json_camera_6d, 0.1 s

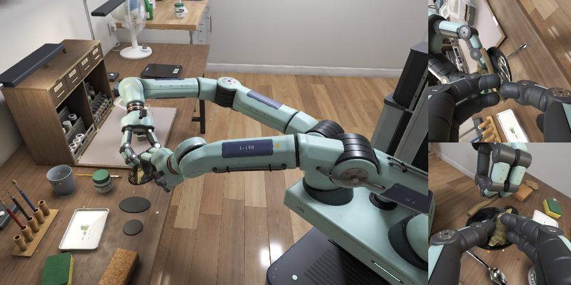R -238 61 1029, 20 91 -36, -89 2 -46, 11, tips 0 -17 176, 15 10 175, -15 22 179. L -196 94 980, -53 20 82, 53 84 13, 0, tips 0 12 159, 15 -8 159, -15 -11 160. Camera 775, 0 -80 -60
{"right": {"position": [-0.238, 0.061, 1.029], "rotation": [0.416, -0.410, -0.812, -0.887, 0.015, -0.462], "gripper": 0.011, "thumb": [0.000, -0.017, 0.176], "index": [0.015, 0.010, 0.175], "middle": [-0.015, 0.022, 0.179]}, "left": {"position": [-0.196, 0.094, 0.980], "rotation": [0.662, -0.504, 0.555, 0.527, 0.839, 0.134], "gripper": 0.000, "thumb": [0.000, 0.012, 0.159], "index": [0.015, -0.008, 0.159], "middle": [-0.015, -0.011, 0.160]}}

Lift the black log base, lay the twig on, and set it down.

{"right": {"position": [-0.237, 0.062, 1.028], "rotation": [0.417, -0.411, -0.811, -0.884, 0.022, -0.466], "gripper": 0.000, "thumb": [0.000, -0.011, 0.174], "index": [0.015, 0.011, 0.176], "middle": [-0.015, 0.009, 0.175]}, "left": {"position": [-0.196, 0.094, 0.981], "rotation": [0.662, -0.502, 0.557, 0.526, 0.840, 0.132], "gripper": 0.000, "thumb": [0.000, 0.010, 0.158], "index": [0.015, -0.007, 0.159], "middle": [-0.015, -0.008, 0.158]}}
